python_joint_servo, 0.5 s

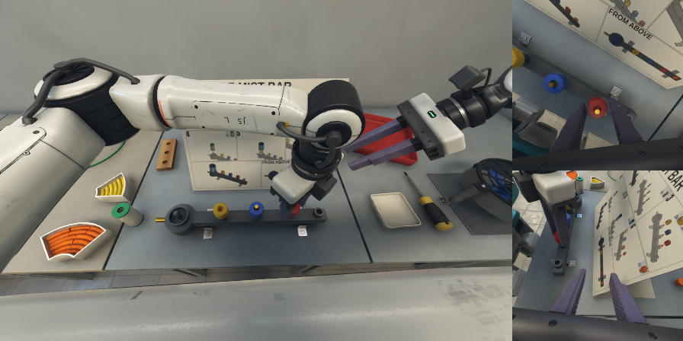R joints 63 83 -61 110 125 -70 118, 406 -255 160, 9 68 -72, 99 -13 0, 45. L joints 90 -5 -88 99 -90 92 141, 307 -101 98, 0 0 -100, 61 -79 0, 43. Torso joints 371. Base. Head -3 54. Camera 143 -4 480, 59 -3 -81, -5 -100 0
right.servo_j([1.103, 1.442, -1.057, 1.919, 2.185, -1.228, 2.067])
right.gripper.move(0.045)
left.servo_j([1.570, -0.081, -1.536, 1.726, -1.567, 1.603, 2.460])
left.gripper.move(0.043)
torso.move(0.371)
base.move(0.000, 0.000, 0.000)
head.move(-0.052, 0.943)

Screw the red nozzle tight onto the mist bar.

left.servo_j([1.573, -0.080, -1.539, 1.728, -1.566, 1.599, 2.956])
head.move(-0.050, 0.941)
